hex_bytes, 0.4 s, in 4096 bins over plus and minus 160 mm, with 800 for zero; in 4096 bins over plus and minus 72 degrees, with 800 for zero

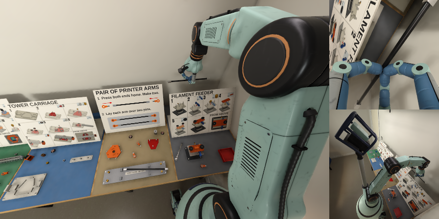R 142 383 546, -3 98 20, -13 -20 97, 1, tips 0 -12 132, 5 4 132, -5 4 132. Base. Head -8 50. Camera 696, 0 77 64, 100 0 0

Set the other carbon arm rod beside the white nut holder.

9263238406927FD7F5DF9800800800800800800800800800800800800800800
